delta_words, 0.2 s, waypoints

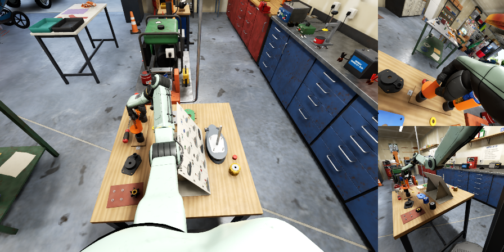R -274 644 627, -11 99 2, -99 -11 13, 1, tips 19 45 148, 31 66 149, 8 65 150, -13 52 67. Base. Head -42 49. Camera 1664, 0 75 66, 100 0 0

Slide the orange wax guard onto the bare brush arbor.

R down 1 tipleft 1 close 1t501511496i499496499m499495498r500500500 B500500500
